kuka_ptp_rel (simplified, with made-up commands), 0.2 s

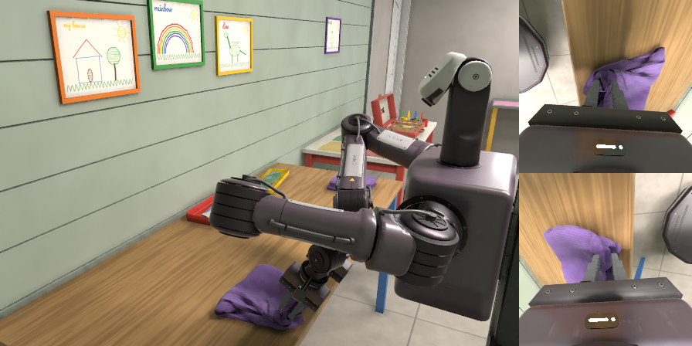R joints 104 18 -117 132 -72 -32 111, 377 -56 838, 47 5 -88, -88 0 -47, 22. L joints 102 25 -117 133 -72 -34 106, 381 78 839, 47 -5 -88, 88 0 47, 22. Torso joints 662. Base. Camera -22 885 1486, 49 -81 -31, -86 -52 0

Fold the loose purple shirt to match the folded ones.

R: PTP_REL {A1 0.66, A2 1.84, A3 1.51, A4 -0.83, A5 0.69, A6 4.65, A7 -3.05}
L: PTP_REL {A1 0.72, A2 1.94, A3 1.54, A4 -0.78, A5 0.76, A6 4.87, A7 -2.97}
